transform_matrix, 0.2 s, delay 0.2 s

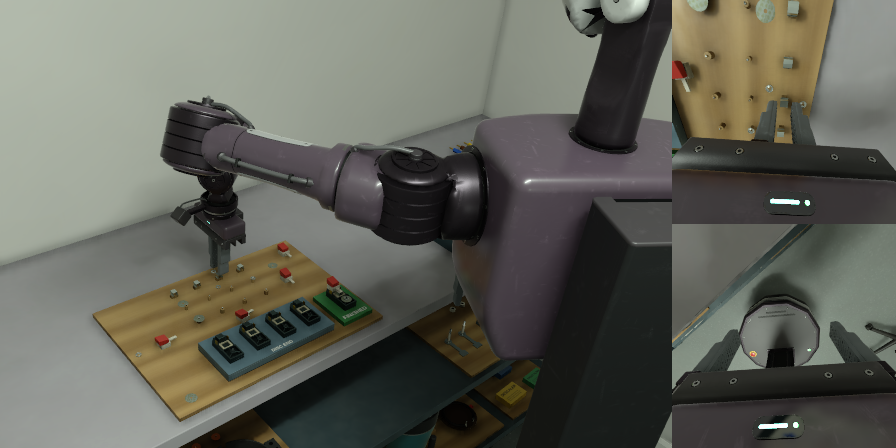R 370 -58 41, 0 0 -100, 0 -100 0, 110. L 491 453 45, 0 0 -100, 85 52 0, 17. Base. Camera -682 472 888, 83 -17 -53, -15 -99 8
right matrix: 1.000 0.000 -0.002 0.370 0.000 -1.000 -0.002 -0.058 -0.002 0.002 -1.000 0.041; gripper: 0.110
left matrix: -0.524 0.852 -0.004 0.491 0.852 0.524 0.000 0.453 0.002 -0.004 -1.000 0.045; gripper: 0.017
base: 0.000 0.000 0.000

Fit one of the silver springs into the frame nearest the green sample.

right matrix: 1.000 0.000 -0.001 0.370 0.000 -1.000 0.000 -0.058 -0.001 0.000 -1.000 0.041
left matrix: -0.531 0.847 -0.001 0.490 0.847 0.531 0.006 0.454 0.006 0.002 -1.000 0.034
